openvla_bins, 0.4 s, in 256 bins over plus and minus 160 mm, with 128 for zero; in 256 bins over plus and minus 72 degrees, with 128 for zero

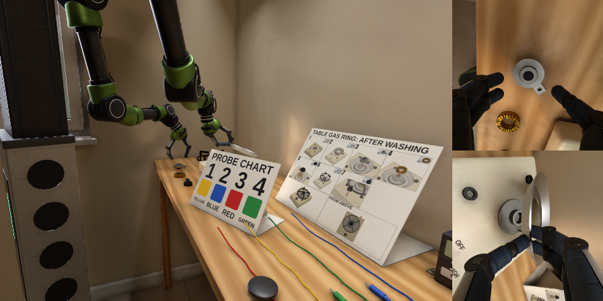R 12 -34 1181, 70 64 31, 67 -74 3, 0, tips 0 -5 142, 12 8 146, -12 8 146. L -253 28 1312, -4 98 18, 88 -5 47, 62, tips 0 40 145, 12 -39 147, -12 -39 147. Base. Camera 359, 1 -98 -19

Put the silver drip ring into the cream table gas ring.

128 128 128 128 128 128 1 128 128 128 128 128 128 128 128 128 128 129 128 128 128 128 127 128 128 128 128 128 128 128 128 128 128 128 128
